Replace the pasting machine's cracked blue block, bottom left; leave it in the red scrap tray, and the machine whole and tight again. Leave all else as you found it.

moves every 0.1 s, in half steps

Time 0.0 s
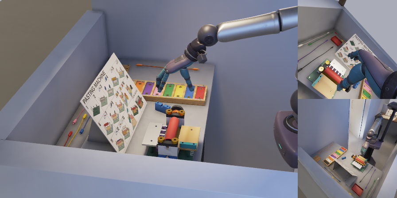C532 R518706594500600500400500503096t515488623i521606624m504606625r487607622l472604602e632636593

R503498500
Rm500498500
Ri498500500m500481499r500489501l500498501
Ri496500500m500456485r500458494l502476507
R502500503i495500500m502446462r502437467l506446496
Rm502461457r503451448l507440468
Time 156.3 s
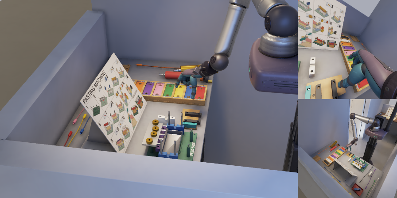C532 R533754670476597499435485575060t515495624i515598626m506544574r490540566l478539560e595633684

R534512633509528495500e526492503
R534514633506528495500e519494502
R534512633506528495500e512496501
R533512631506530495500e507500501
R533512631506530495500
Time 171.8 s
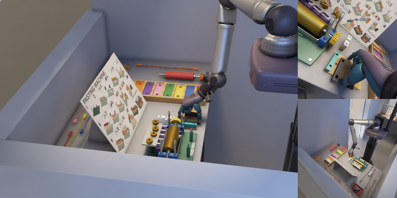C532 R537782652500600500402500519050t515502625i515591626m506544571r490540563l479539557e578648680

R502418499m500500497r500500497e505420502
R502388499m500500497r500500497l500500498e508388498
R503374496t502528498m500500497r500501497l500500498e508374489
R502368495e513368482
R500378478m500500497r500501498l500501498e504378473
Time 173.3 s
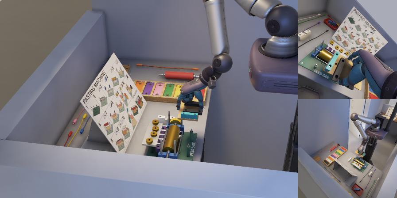C532 R533739609499600499402499519051t515502625i515591626m506545562r490542556l478542551e552618659

R496550417e430592455
R498590452
R502616477
R503602492
R504566498
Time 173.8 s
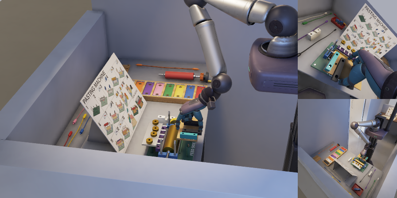C532 R532756597500600498402500519051t515502625i515591626m506545562r490542556l478542551e540640652

hold
hold
hold
hold
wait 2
R501496502
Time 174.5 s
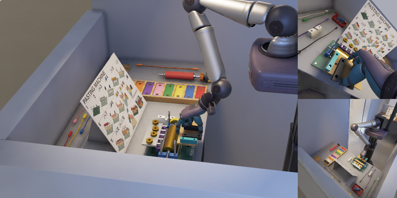C532 R532760597499600498402500519051t515502625i515591626m506545562r490542556l478542551e540643651

hold
hold
hold
R502500499
R502502499
R502510499
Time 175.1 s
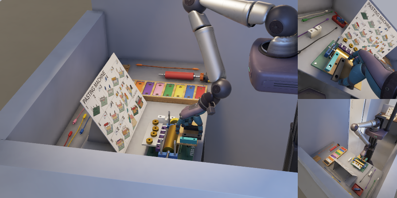C532 R532760597499600498402500519051t515502625i515591626m506545562r490542556l478542551e540643651

R503516501
R503520501e504524504
R503520501e505524506
R502514499e504518504
Re499506498
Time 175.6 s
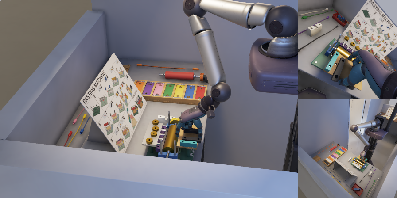C532 R532764597499600498402500519051t515502625i515591626m506545562r490542556l478542551e540647652

R502502499
hold
R503500501498500501500
R503498501
hold
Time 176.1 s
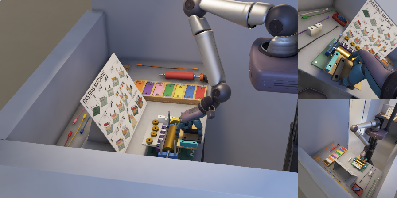C532 R532764597499600497402500519051t515502625i515591626m506545562r490542556l478542551e540648652

hold
R502506499
R502512499
hold
hold
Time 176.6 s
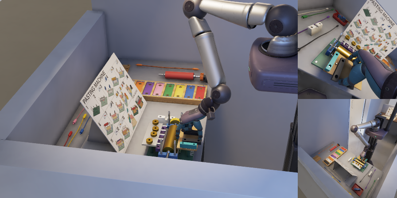C532 R532766597499600497402500519051t515502625i515591626m506545562r490542556l478542551e540649651

R503500501
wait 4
R503500501
hold
hold
R504500500t500514500i501486500
R506498499t500499500i500499500
R506496499t500498500i500502500
R506488499t500497500
R504452500
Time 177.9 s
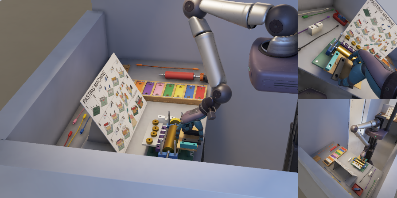C532 R532765597499600497402500519055t515500625i515596626m506545562r490542556l478542551e540649651

R499412498i500499501
R488390486i500498501e504400498
R472396467498500501500t500498500i500501500m500499505r500498503l500500502
R450432440496500502500i500503499m500498507r500498506l501498505
R433468420496500500500t500498500m500498508r500498506l500499503
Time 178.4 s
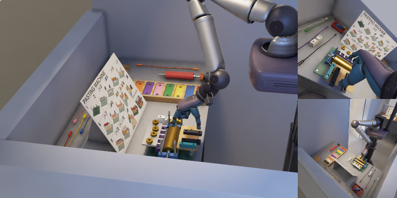C532 R527747591498600496402499520057t515497625i515596626m506543568r490540560l478540554e539632650

R418496405494500501500t500498499m500500506r500500503l501498505e457506432
R414506400494500501500i500501500m500501504r500500502e458518434
R415508399494500501500i500501500r500500502e460524430
R416508401494500501500m500500502r500500502l500500502e463524427
R415510399m500500501r500500502e465526426
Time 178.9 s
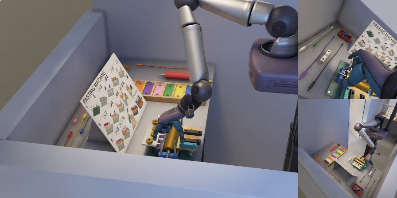C532 R508748570499600492402500520060t515495624i515598626m506544574r490540564l478539559e531634635

R416512401494500501500r500500502
R418522405
R425538415495502503500
R448572441495500503500
R472594467e492586462
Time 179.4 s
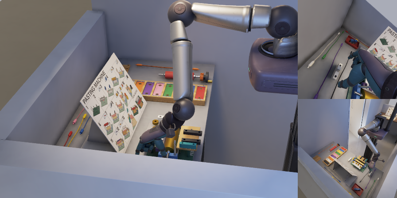C532 R493757552498599489402500520060t515495624i515598626m506544574r490540566l478539559e524643620

R493578490e498572479
R500544500e501542493
hold
hold
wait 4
R504496503
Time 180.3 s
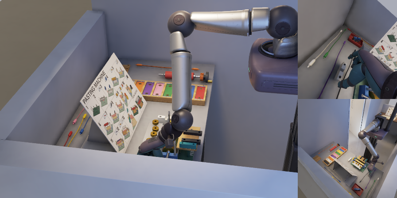C532 R492765552497599488402500520060t515495624i515598626m506544574r490540566l478539559e524652617

hold
hold
hold
R501522502
R500546500
R502558499
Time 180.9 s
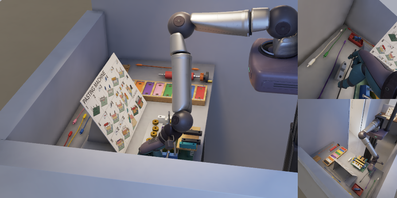C532 R492768552498599488402500520060t515495624i515598626m506544574r490540566l478539559e524654617

R503550501
R503532501
hold
hold
hold
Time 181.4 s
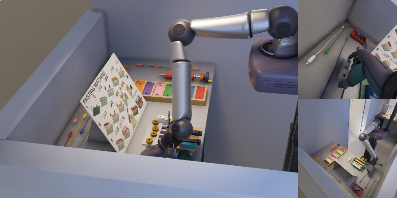C532 R492775551497599488402500520060t515495624i515598626m506544574r490540566l478539559e525659614

hold
Rt500507501i500489500
hold
Rt500506500i500497499
Rt500499500i500502500
Rt500509501i501490501m500500499r500500499l501500499
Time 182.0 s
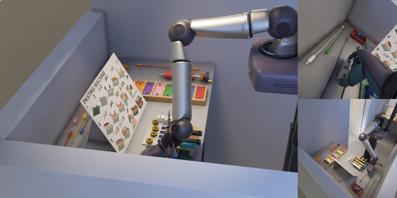C532 R492775551497599488402500520051t515501625i515591625m506544574r490540566l478539559e525659614

Rt501523500i502476499m500500497r500500497l501500497
Rt501531497i502469496
Rm500500497r500500497l501500497
R507480510m500500497r500500497
R514450522i502472497m500500497l501501498e502464535
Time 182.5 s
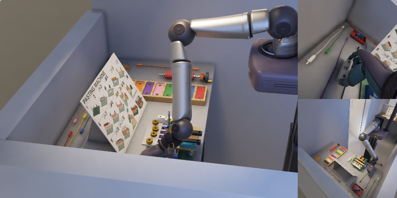C532 R492774552497599488402500520048t515503625i515587626m506544570r490540562l479539556e525658615

R525420541t502530498m500500497r500500497l500500498
R535402561
R544394574m500500497r500501497l500500498
R550392580e529400584
R551392584m500500497r500501498l500501498e539396586
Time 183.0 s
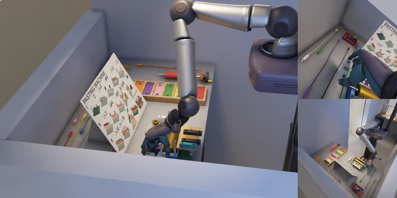C532 R499755563497599488402499520048t515503625i515587626m506544565r490540558l479540553e527642629

R553394583e548398581
R551414582e551408575
R548448577m500501499r500502499l500501499e548440563
R540478561e537468551
hold
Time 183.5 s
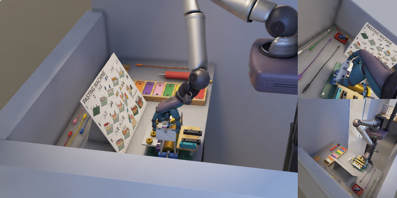C532 R509740580497599488402500520048t515503625i515587626m506545563r490542556l478541551e537626644

R510498515
hold
hold
R503498501
hold
R503504496
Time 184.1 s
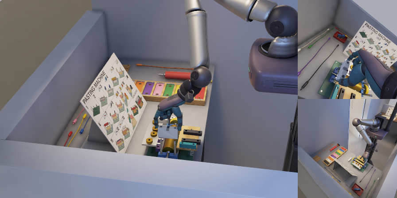C532 R510740582497599488402500520048t515503625i515587626m506545563r490542556l478541551e538625646

R501510493502500499500
R500518491
R500520496
R502522499
R501522502
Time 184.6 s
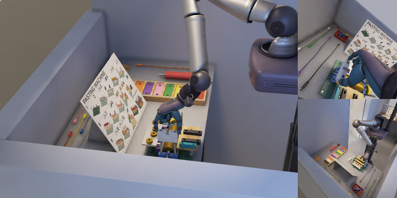C532 R510744580498599489402500520048t515503625i515587626m506545563r490542556l478541551e536628644

R503528501
R503530501
R503522501
hold
hold
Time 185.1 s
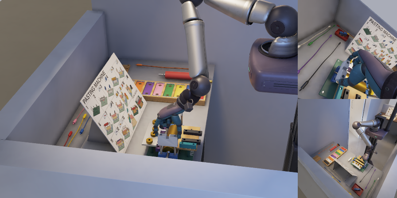C532 R510748580498599489402500520048t515503625i515587626m506545563r490542556l478541551e535633643

hold
R503470501e507478505
R503446501
R503446501
hold
hold
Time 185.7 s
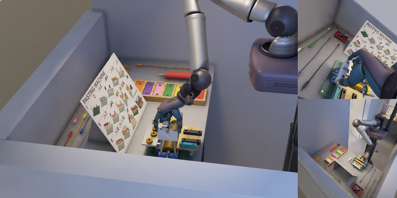C532 R510741580498599489402500520048t515503625i515587626m506545563r490542556l478541551e537627644

hold
hold
hold
R502498499504498504500
R503498496506496508500
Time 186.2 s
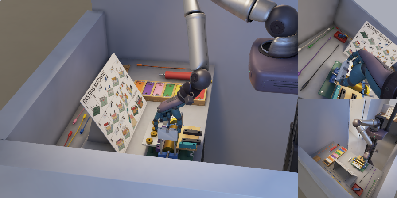C532 R510741580497599490402499519048t515503625i515587626m506545563r490542556l478541551e537626644

R503502496
R502508499
R503514501
R503518501
R503526501
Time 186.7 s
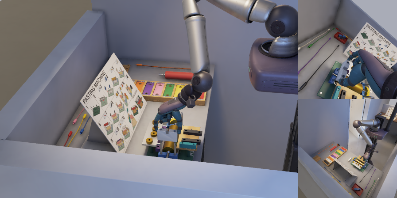C532 R509743580495599491402496518048t515503625i515588626m506545563r490542556l478541551e535628642

R503536501
R503534501
hold
hold
hold
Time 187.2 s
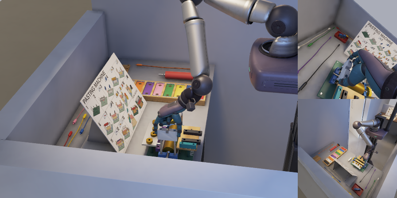C532 R509746580494599491402496518048t516503625i514588626m506545563r490542556l478541551e534631642

R504482500e505486506
R504458500e511462508
R504454500
hold
hold
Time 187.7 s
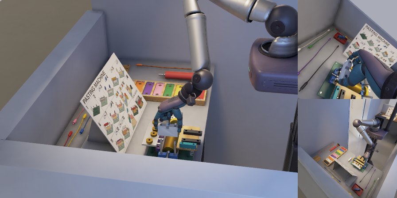C532 R510740580495600492402496518048t516503625i515587626m506545563r490542556l478541551e536626643

hold
hold
R504504494502502499500
R506508486501502497500
R506514486
R504518491
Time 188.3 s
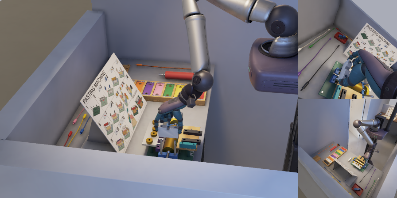C532 R510741579496600492402497519048t516503625i515587626m506545563r490542556l478541551e535627641

R504522498
R503524501
R501528502
R503528501
R503522501
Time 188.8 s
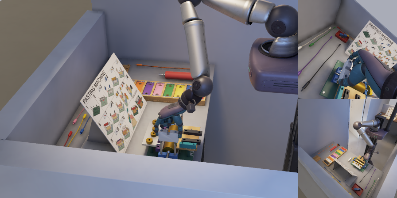C532 R510746578496600492402497519048t516503625i515587626m506545563r490542556l478541551e533632640

hold
hold
hold
hold
R504486507e507490510
